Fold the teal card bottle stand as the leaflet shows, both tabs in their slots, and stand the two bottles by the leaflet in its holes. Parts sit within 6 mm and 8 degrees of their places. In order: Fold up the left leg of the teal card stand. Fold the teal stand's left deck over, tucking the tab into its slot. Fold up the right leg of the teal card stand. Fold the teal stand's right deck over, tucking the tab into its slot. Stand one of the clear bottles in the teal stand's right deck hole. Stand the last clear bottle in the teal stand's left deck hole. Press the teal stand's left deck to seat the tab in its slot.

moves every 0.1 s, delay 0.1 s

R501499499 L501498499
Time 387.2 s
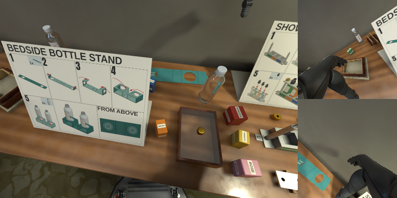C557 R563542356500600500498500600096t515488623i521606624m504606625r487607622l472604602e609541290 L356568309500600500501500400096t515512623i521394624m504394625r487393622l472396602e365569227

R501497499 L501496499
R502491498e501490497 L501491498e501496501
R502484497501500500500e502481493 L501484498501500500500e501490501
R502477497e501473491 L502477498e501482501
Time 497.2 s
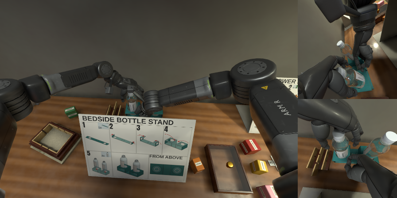C550 R484649340447582477530543585000t533578595i529609622m506540564r491537558l478537555e570562314 L479637363500600500403500477081t515503625i524406626m506407626r490459561l478459554e407568303

Lt500499500m501498500r500500502l501501503
Ri498505498 Lr500500502l501501504
Ll500500502
R501500498 L500494500r500500502l500500502
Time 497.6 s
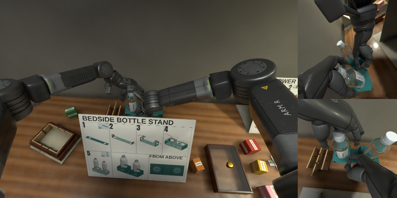C550 R484649340447582477529543585000t533578595i529610621m506540564r491537558l478537555e570562314 L479637363500600500403500477084t515503625i524404626m507404626r490459565l479461559e407568303

R501493498 L500484500
R503482497 L500471500e495483500
R505469495499500501500i501500500 L501460498e494475501
R510461492i501497501 L500453497
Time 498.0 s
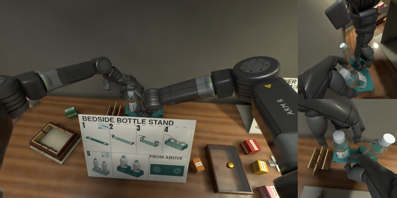C550 R484645339447581476530544585000t533578595i527614620m506540564r491537558l478537555e571561313 L479630362500600500403500477084t515503625i524404626m507404626r490459566l478461560e406566302

R518458489i501496501e523471495 L499450497e496485501
R526457488501496499500i501497501 L488455494e487480493
R534459488504489498500 L473465489e476480485
R539462489507483498500 L460476485
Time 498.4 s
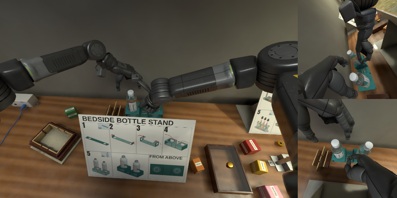C550 R492630335448582475527543586000t533578595i529610621m506540564r491537558l478537555e579551312 L476614361500600500403500477084t515503625i524404626m507404626r490459566l478461560e402558302

R542464489508480498500 L453487481
R542463492508480497500 L451490480
R543467494508480497500 L451492481
R542470496508480497500 L461495485e477496477
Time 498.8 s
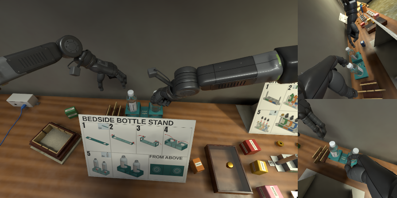C550 R508616332458586472506533594000t533578595i529610621m506540564r491537558l478537555e597539303 L458608355500600500403500477084t515503625i524404626m507404626r490459566l478461560e389554292

R543473498508480497500e538485466 L479497491e490496487
R543475500508480497500 Le497498497
R543478502508480497500
R533485501506483498500 L502499500
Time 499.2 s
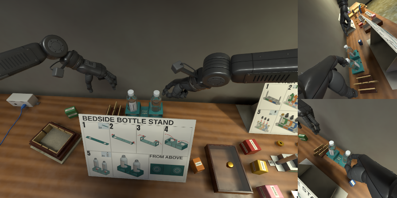C550 R525606332468591472482523596000t533578595i529610621m506540564r491537558l478537555e612533291 L450606352500600500403500477084t515503625i524404626m507404626r490459566l478461560e383553286

R517491500
hold
hold
hold
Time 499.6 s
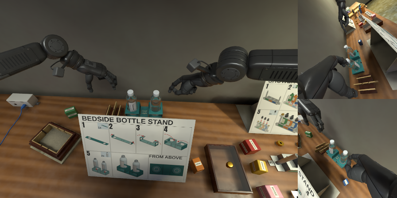C550 R531603332473592473471519594000t533578595i529610621m506540564r491537558l478537555e618534284 L450606352500600500403500477084t515503625i524404626m507404626r490459566l478461560e383553286

R500500499
hold
R501500499
R501500499 L501499499
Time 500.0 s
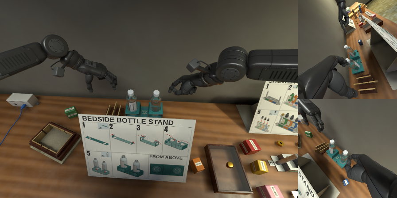C550 R531603332473592472471519594000t533578595i529610621m506540564r491537558l478537555e618534284 L450606352500600500403500477084t515503625i524404626m507404626r490459566l478461560e383553286

hold
hold
hold
hold
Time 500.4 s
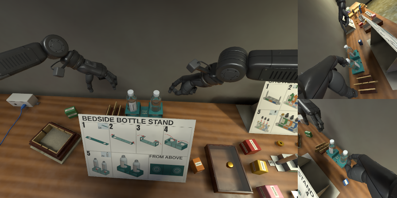C550 R531603332473592472471519594000t533578595i529610621m506540564r491537558l478537555e618534284 L450606352500600500403500477084t515503625i524404626m507404626r490459566l478461560e383553286

hold
hold
hold
hold
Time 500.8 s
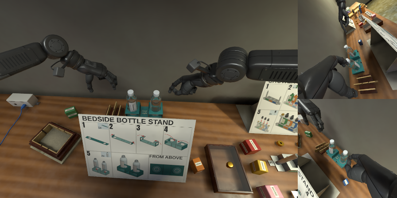C550 R531603332473592472471519594000t533578595i529610621m506540564r491537558l478537555e618534284 L450607352500600500403500477084t515503625i524404626m507404626r490459566l478461560e383553286

done
